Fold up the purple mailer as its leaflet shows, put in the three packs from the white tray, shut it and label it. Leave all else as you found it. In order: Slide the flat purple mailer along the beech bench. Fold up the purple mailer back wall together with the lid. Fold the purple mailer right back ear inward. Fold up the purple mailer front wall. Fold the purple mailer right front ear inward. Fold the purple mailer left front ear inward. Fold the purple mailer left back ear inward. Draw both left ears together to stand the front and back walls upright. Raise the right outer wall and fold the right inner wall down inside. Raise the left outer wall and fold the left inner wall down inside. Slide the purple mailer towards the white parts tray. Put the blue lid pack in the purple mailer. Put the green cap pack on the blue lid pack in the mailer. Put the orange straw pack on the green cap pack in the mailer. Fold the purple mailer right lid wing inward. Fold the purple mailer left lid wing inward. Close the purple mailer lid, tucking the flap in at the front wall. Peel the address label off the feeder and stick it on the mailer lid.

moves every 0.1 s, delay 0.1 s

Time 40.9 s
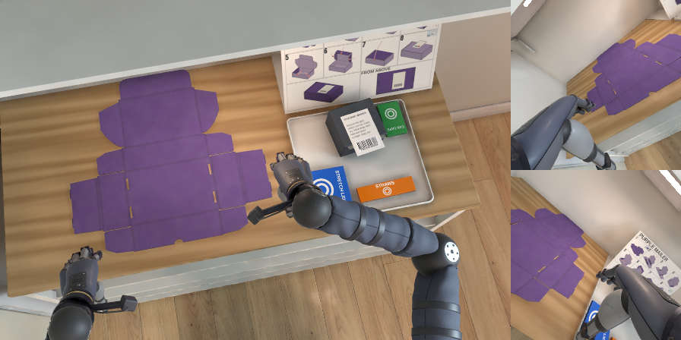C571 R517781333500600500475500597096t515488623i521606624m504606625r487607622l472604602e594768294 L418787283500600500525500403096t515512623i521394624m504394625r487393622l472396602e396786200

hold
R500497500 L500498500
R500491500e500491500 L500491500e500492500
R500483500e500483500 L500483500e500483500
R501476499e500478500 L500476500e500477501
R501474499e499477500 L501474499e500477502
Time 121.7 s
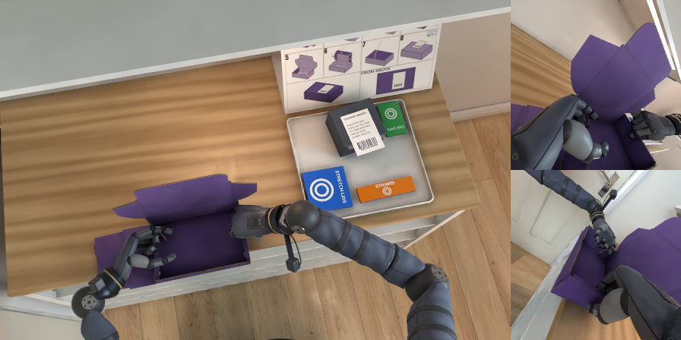C571 R493818316484598512401484495000t514535624i517554623m507546560r490543556l478542551e595789282 L449812307596521519520497402030t515484625i515421626m506457575r490460566l478461559e439815203

R504510501497500497500t500499500i500501500 L484494503500499499500i499487499
R502503501498500496500t500497500i500502500 L478492500i500489499
R500496501499500495500t500496500i500503500 L474491497i500495499m500500499
R499486501499501493500t500493500i499505500m500499502r500500501l500500501 L471491494500500502500i500502500
R497477500500502492500t501491500i499511501m500499503r500498503 L469493492501499504500i500505501r500501500
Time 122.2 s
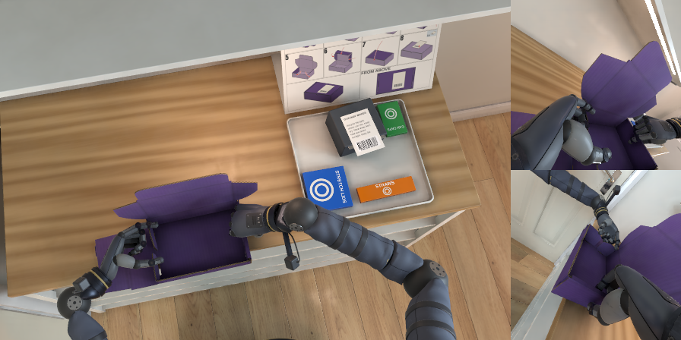C571 R494818317489599510401489495004t514533624i517558624m507546561r490543556l478542551e594788284 L441809307596521520521497402048t515495625i514407625m506456575r490459566l478461559e434813204

R495475500500503492500m500499506r500499503l501498505 L472496490501498507500i501504501
R494477500499505493500i499507501m500498509r500498506l500499504 L477498490502498510500
R492483500498509496500i499503501m500500506 L483500490503497514500
R490490500498513498500t500499501i500502501m499500506r500500504l500500502 L487501490504497517500
R489494499498515500500m499500502r500500502l500500502e490498502 L489501490504496518500
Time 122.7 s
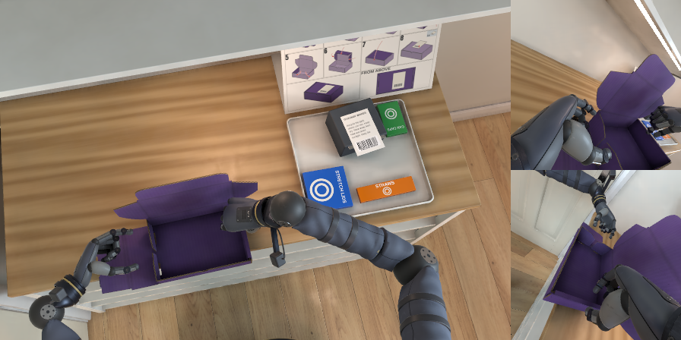C571 R492807317502600509400502504017t515524624i515569625m507544570r490541562l478540556e587781290 L427807303591534524524503403046t515495625i515411626m506456575r490460566l478461559e427810200

R488497499498517502500m500500502r500500502e491500501 L490501490504496518500
R488498499497518502500m500500502l500500502e490503499 L490501490504496518500
R488499500497518502500r500500502 L490501490504496518500
R488499500498518502500 L490501490504496518500
R488503499498518502500m500500501l501499501 L491502489504496518500e504502484
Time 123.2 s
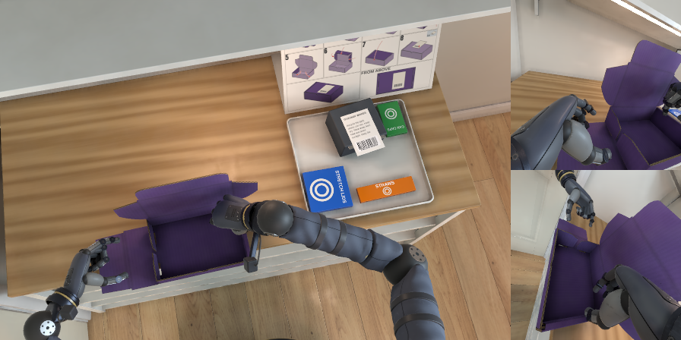C571 R486804316502600503406501534019t515523625i515570626m506544573r490541565l478540559e581782290 L420809298573560533527519406046t515495625i515411626m506456575r490460566l478461559e425809191

R488507498498518501500r500499500 L491502489505496518500
R489514499499518501500 L492503490505497518500
R489521498500517501500 L493503490506497518500
R491526498500516500500 L495504489507497517500
R493527498500513500500 L498506489509497515500
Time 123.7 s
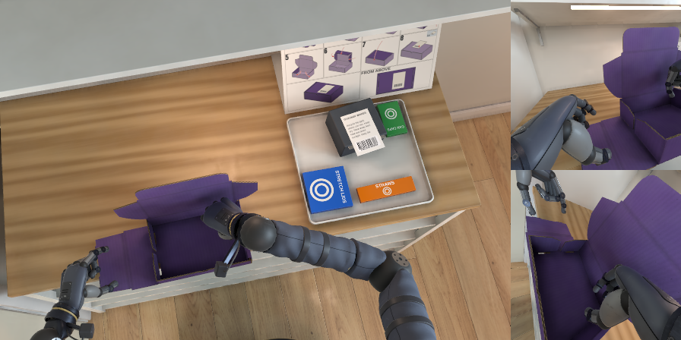C571 R479810316500600500422500563019t515523625i516570626m506544574r490540566l479539560e574787287 L415811292547577544524536410046t515495625i515411626m506456575r490460566l478461559e428810182

R494526498500509500500 L500507489511498515500
R497525499500506500500 L501507488512499515500
R499522500 L501508489512499514500
R500520500 L501509489512499514500
R500517500 L501510491511498513500
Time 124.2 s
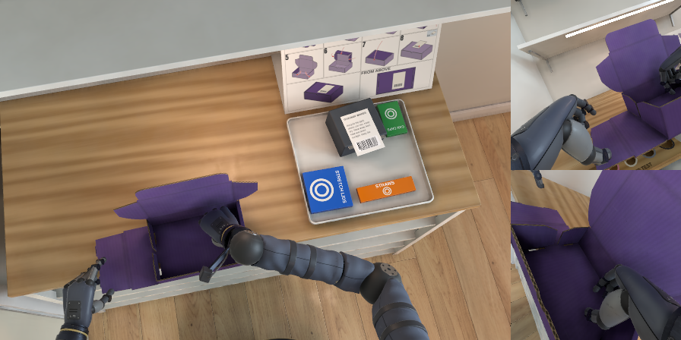C571 R477823315500600500433500574019t515523625i516570626m506544574r490540566l479539560e570793282 L413814287523576560514559420046t515495625i515411626m506456575r490460566l478461559e439812171

R501515499 L500514493508498511500
Rt501501500i499501500 L498520497506499508500
Rt502501500 L498524502504500504500
L499523504502500502500
L499514503
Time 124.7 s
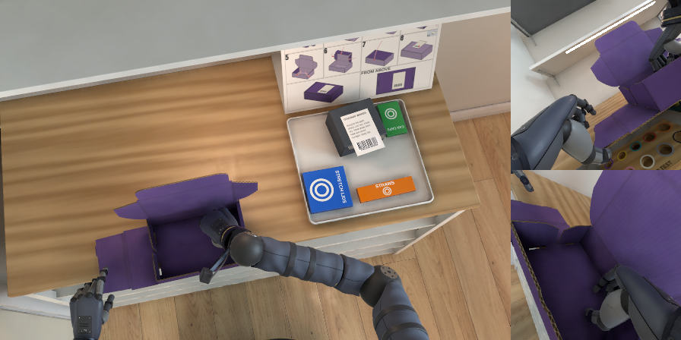C571 R476824315499600500433499574020t513522624i515570625m506544574r490540566l479539560e570794281 L413822284509569571505571430046t515495625i515411626m506456575r490460566l478461559e449814167

Rt503502500
hold
Rt504502500
Rt504503500 L499501503
Rt504503501i500502500 L499501508
Rt505503501 L499501513499499500500
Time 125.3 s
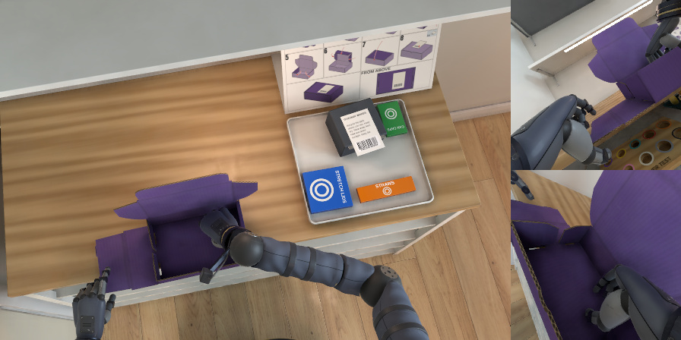C571 R476824315499600500433499574020t513522624i515570625m506544574r490540566l479539560e570794281 L413825284508569572504572431046t515495625i515411626m506456575r490460566l478461559e450815168

Rt505503501 L499501516
L498497514500499499500
L496483509499499496500
Rt505503500 L497470504498499493500e488498502
L500464504498499493500
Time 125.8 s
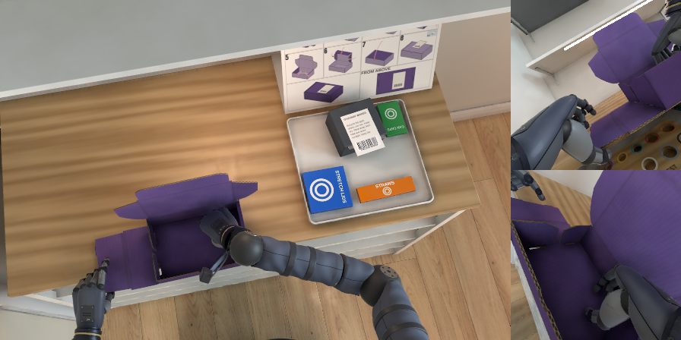C571 R476824315500600500433500574019t514523624i515571625m506544574r490540566l479539560e570793281 L412822290509569571507571430047t515496625i515411626m506456575r490460566l478461559e447815172

Rt506503500 L505465505497499493500
L509466507496499493500t500498500
L514468508496499492500
Rt502505500i500497500 L519471509496499492500t500497500
Rt502509499i501493499m500500497r500500498l500500498 L523475510495499492500e507506523
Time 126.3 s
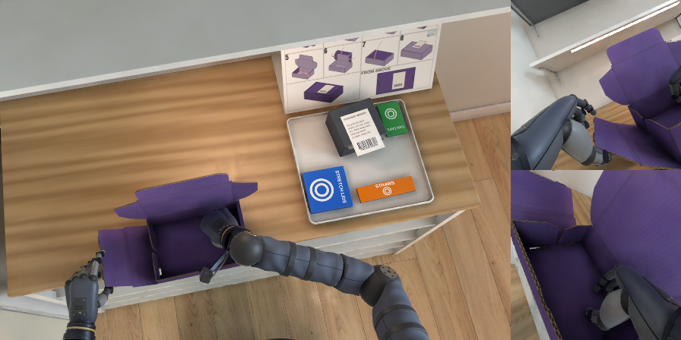C571 R476824315500600500433500574019t514523624i515571625m506544574r490540566l479539560e570794281 L416803292517572568517566426048t515496624i515411626m506456575r490460566l478461559e442815176

Rt502511498i501491498r500500497 L527480512493499492500t501497500
Rt502510498m500500497l501500497 L530484513492499492500
Rt502499500i499505501m500499500r500500499l501500500 L532489513492499494500
Rm500500502r500500502l500500502 L529494512492500496500
Rl500500502 L516498508t502499500
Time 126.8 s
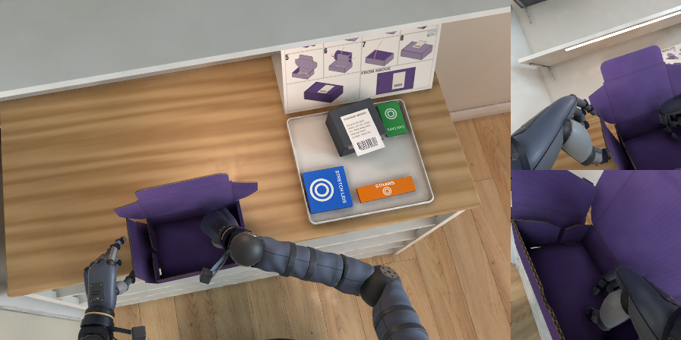C571 R476824315500600499433500574014t513525623i516564624m506544571r490540563l479539557e570794281 L432793296525576560526554420045t514494624i515411626m506456575r490460566l478461559e446818189

Rt503499501i499507501m500500502l500500502 L504500504498500499500
Ri499507502m500500502
Rt504500502i499508502 Lt502500500
Ri499508502 L503502503498501500500
Ri499509502 L511503507493502501500t502501500
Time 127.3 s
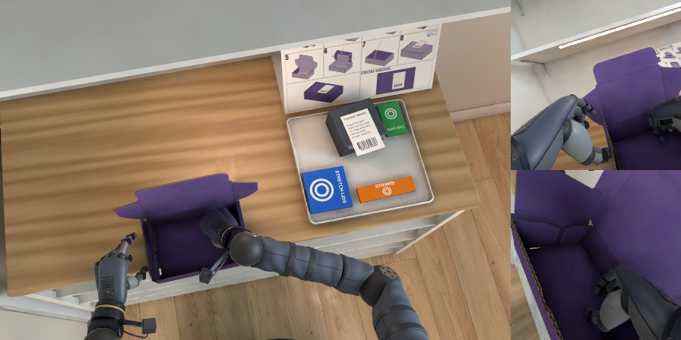C571 R476824315500600500433500574017t513523624i516566625m506543574r490540566l479539560e570794281 L436792298526578556527550418045t515493624i515411626m506456575r490460566l478461559e447818193

Ri499508501 L518504511488503502500
Rt505499501 L519505512486503504500t502502500
L517507511486503506500e494495529
Ri499506500 L516509509486502507500
Rt505500500 L515511509486501507500
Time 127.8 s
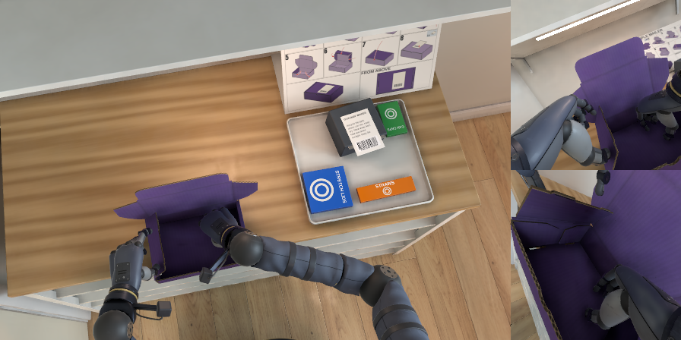C571 R476824315500600500433500574020t514523625i515571626m506544574r490540566l479539560e570794281 L444794301523589539520535408045t513494624i515411626m506456575r490460566l478461559e443816204

Rt506500500 L514513509485500507500t504502500
Ri499502500 L512514509486499507500
Ri499501500 L510515508487497507500t505501501
L509516506487496508500
Rt506501500i499500500 L507516506487496508500
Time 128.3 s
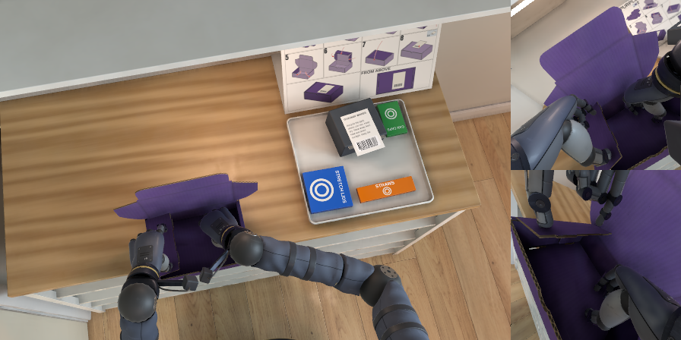C571 R476824315500600500433500574021t514522624i515573625m506544574r490540566l479539560e570794281 L451800303510598515518513402047t515495624i515411626m506456575r490460566l478461559e442813217

L504514505488499508500t503500500e489490515
Ri500498501 L499508503491506505500e478488509
Rt506502501 L495503500494514502500t501500500
Ri500498501 L493501500496518500500t498500500i500501500
Ri500498500 L493501500497519501500t497500500
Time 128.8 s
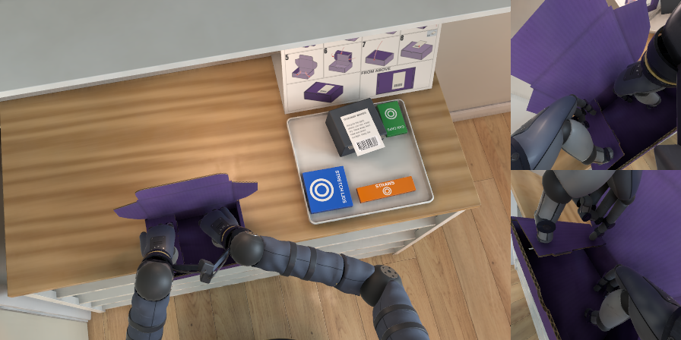C571 R476824315499600501433499574021t514522624i514573626m507544574r490540566l479539560e570794281 L452805303499600497511497401047t519495625i515410626m506456575r490460566l478461559e436808223

Rt507503500i501497499 L494502501497519501500
L494502501498519501500i500503500
Ri501496499 L494503501499519501500
Rt506503500 L494503501500519501500
L494503501500519501500
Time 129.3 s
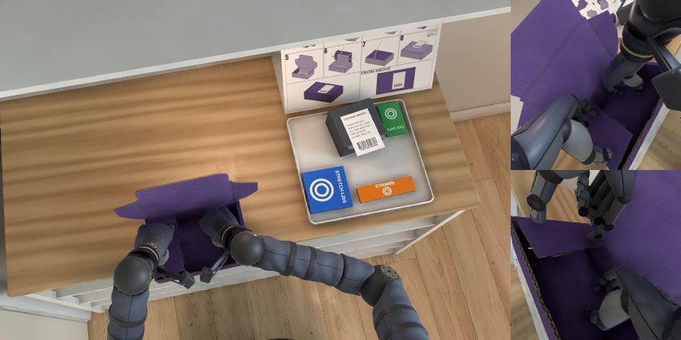C571 R476824315499600500433499574021t515522624i515572625m507544574r490540566l479539560e570793281 L449805303495600494476493403046t516495625i515411625m506456575r490460566l478461559e429804223

Rt506504500i500496500 L494503502500519501500
L494503502500519501500
L495503502501519501500
Ri500496499 L495503503501518501500
Rt506505500 L495503503501518500500
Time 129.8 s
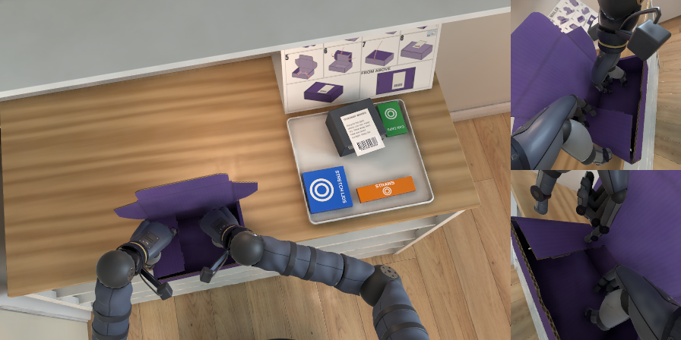C571 R476824315499600500433499574020t515522625i515571626m507544574r490540566l479539560e570793281 L446806303491600498444493417046t516495625i515412625m506456575r490460566l478461559e423801223

Ri500496499 L495503503501519500500i501501500
L495503503501519500500
Ri500499500 L496504504501519500500
Rt505504500 L496504504501519500500
Ri500500501 L496504504501519500500i501500500e499495508
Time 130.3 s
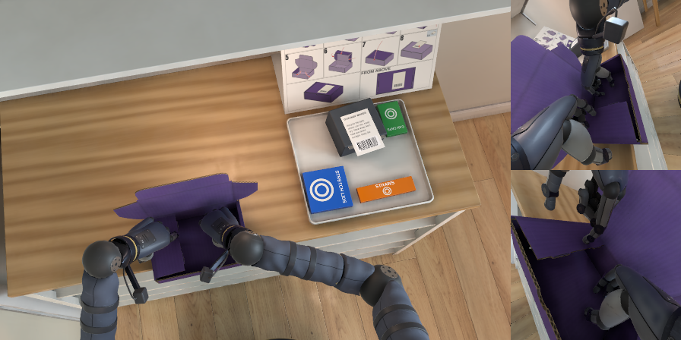C571 R477824315500600500433500574018t515523624i515568625m507544574r490540566l479539560e570793281 L444806304491599504419495441046t516495625i515413625m506456575r490460566l478461559e419797224

L496503504501516499500
Ri500501501 L498503504501509499500
Ri500502500
Ri500503500 Li500499500
Ri500503500
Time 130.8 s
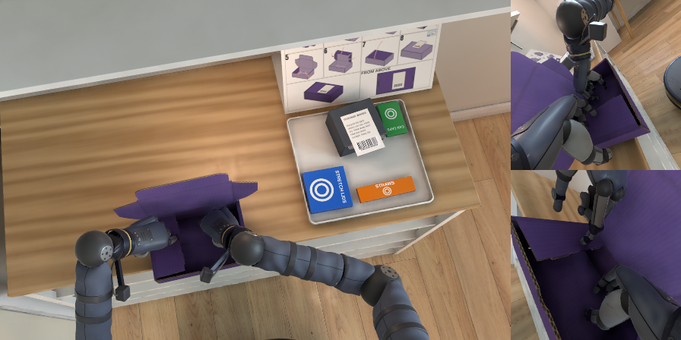C571 R477824315500600500433500574017t515523624i515568625m507544574r490540566l479539560e570793281 L444807305493599509408497460046t516495625i516413625m506456575r490460566l478461559e419795227

Ri500503500 L498504501t500496500i500507500
L495510501t500490500i500513500
Ri500504501 L493515501499501500500t500490500i500513500
L495515501t500490500i500512500
Rt504503500 L498514501499500501500t499491500i500512500
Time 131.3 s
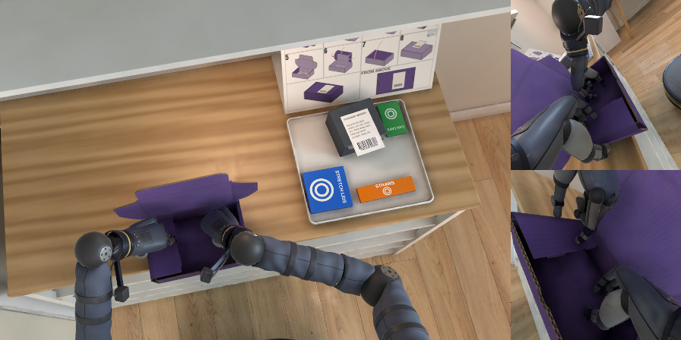C571 R477824315500600500433500574017t516524624i515569625m506544575r490540566l479539560e570793281 L443810305493599508408497461034t516487625i515420625m506456575r490460566l478461559e419796226

L500514501t499504500i500512500
Ri499504501 L500513502499500502500t500500499i501503499
Ri499505501 L500512502t502483497i503517496m500500498r500499498l501500499
L500510501t503466491i505529490m500500497r500500497l501500497
Rt504503500 L499508501t502474495i503524494
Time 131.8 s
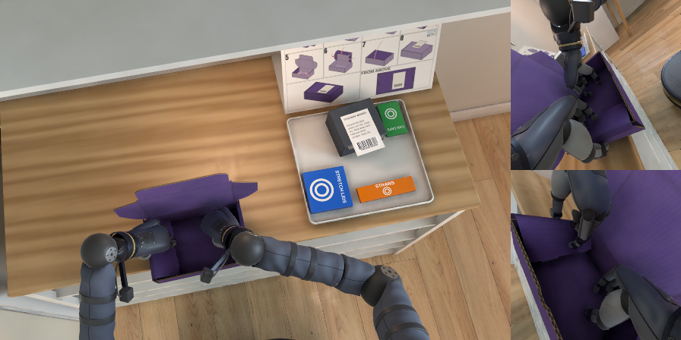C571 R477824315499600500433500574017t515524624i515569625m507544574r490540566l479539560e570794281 L443815305491599508408495461022t515481624i516431624m506456573r490460565l479461559e420797225

Ri499506501 L500506501499500501500t503476494i502516495m500500497r500500497
Ri500506501 L501506502t504475493i501508498m500500497r500500497l500500498
Rt505503500 L501506502t504474492i501510497m500500497l500500498
L500506501499500500500t505473491i501511496m500500497r500499497l500499498
L500506501i502513495m500500497l500499498
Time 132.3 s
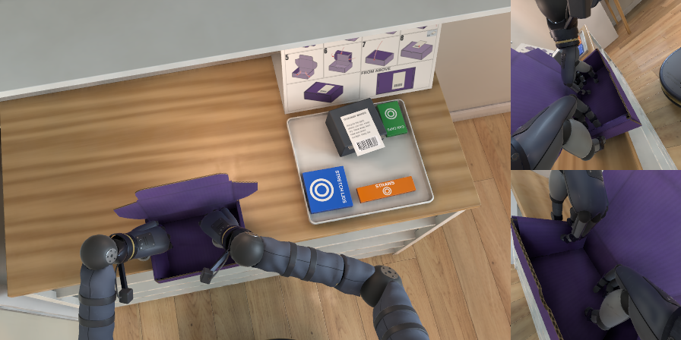C571 R477824315499600501433499574018t515524624i515570625m507544574r490540566l479539560e570794281 L442816304489599507408493461007t514472623i517445622m506456569r490460561l479460555e419797224

Ri500506500 Lt506478493i502511496m500500497r500499498l500499498
Lt505485496i500505499m500500497r500499498l500499498
Rt505502500 Lt504490498i498500500m500500497r500499498l500499498
Lt504494499i498496501
Ri499503501 L500506502t505488497i500501500m500499499r499499499
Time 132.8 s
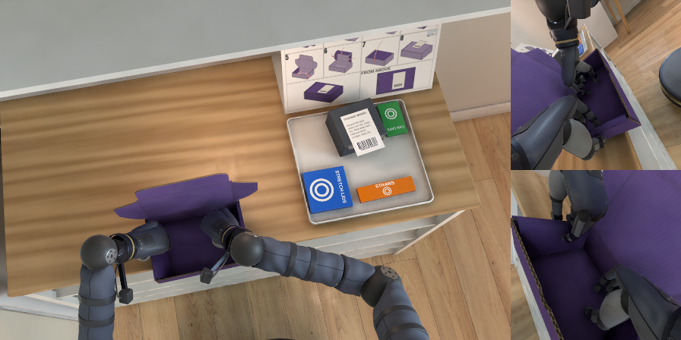C571 R477824315500600500433500574019t515524624i515572625m506544574r490540566l479539560e570794281 L442816304489599507408492461007t514472623i516444623m506456564r490458558l478459552e419797224

L498505501500500498500t506475492i503514495m500500501r499499500l500500501
Ri499502501 L497503500501500497500t506467486i505525488
L496502500502501495500t506468486i505526487
Rt505502501 L496501500502501494500t506466484i505530484m500499499r500500499l501500499
R500515500 L496500500502500493500t507465484i506531483
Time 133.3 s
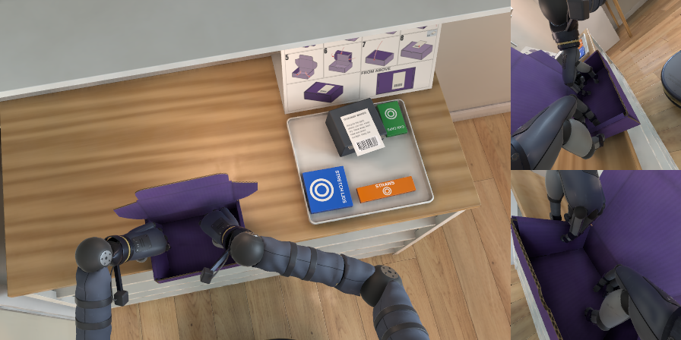C571 R476824315499600500433499574019t515523624i515571625m507544574r490540566l479539560e570794281 L441816304494599509408498461005t515469622i516442623m506456565r490458558l478458552e419798222

L497499500503500493500t507465484i507533483r500499499
L497499500503501493500t507465483i507533482r500499499
Rt506503500i500502500 L498499501502501493500
R501515499 L498498501502500494500i508535480
L498498501503500494500
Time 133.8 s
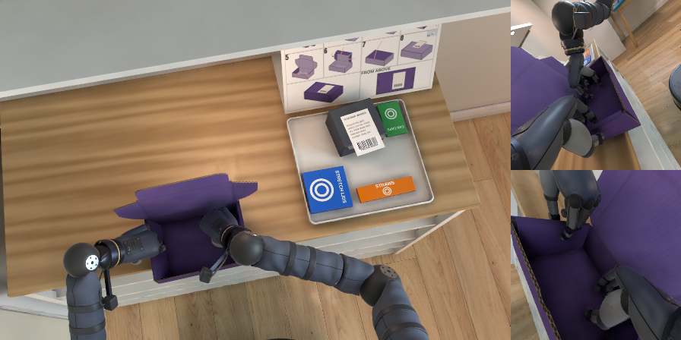C571 R476824315500600500433500574020t515523625i515571625m507544574r490540566l479539560e570793281 L440816303506599513408511463004t515467622i516441625m506455563r490457556l479458551e419799219

hold
L500499502
Rt506504500i500501501
Li506528482m500500499
Lt506464482i506530482
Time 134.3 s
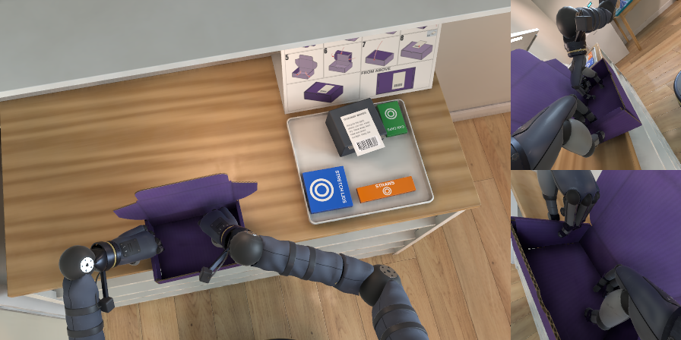C571 R476824315500600500433500574020t515522625i515570626m507544574r490540566l479539560e570793281 L440816303510598516408515463000t516465622i517447623m506455563r490457556l479458551e419800218

hold
R501511499 Lt506468486i506526486
R502498499t506505499 L501502501499500501500t505475489i504522489l500500499
R502484500500499499500e502492507 L501506500t504479492i503518492
R503472501500496500500t499500500i499500500 L501510499499499501500t504483494i503515493
R505468501500493500500t496497500i500498499 L501514499t503486495i502513494
